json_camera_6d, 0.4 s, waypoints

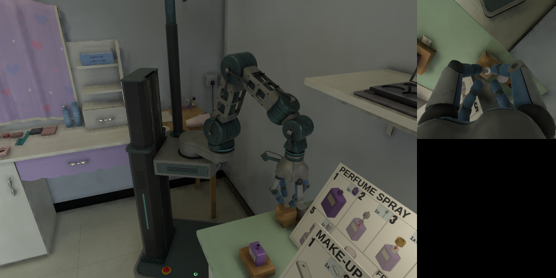R 274 201 975, 1 89 45, 97 -12 21, 32, tips 0 -26 158, 26 0 157, 0 26 157, -26 0 157. Base. Camera 731, -1 -89 -45
{"arm": {"position": [0.274, 0.201, 0.975], "rotation": [-0.241, -0.430, 0.870, 0.970, -0.118, 0.210], "gripper": 0.032, "thumb": [0.000, -0.026, 0.158], "index": [0.026, 0.000, 0.157], "middle": [0.000, 0.026, 0.157], "ring": [-0.026, 0.000, 0.157]}, "base": [0.000, 0.000, 0.000]}

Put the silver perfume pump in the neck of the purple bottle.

{"arm": {"position": [0.274, 0.225, 0.987], "rotation": [-0.241, -0.429, 0.871, 0.971, -0.118, 0.210], "gripper": 0.033, "thumb": [0.000, -0.026, 0.157], "index": [0.026, 0.000, 0.157], "middle": [0.000, 0.026, 0.157], "ring": [-0.026, 0.000, 0.157]}, "base": [0.000, 0.000, 0.000]}
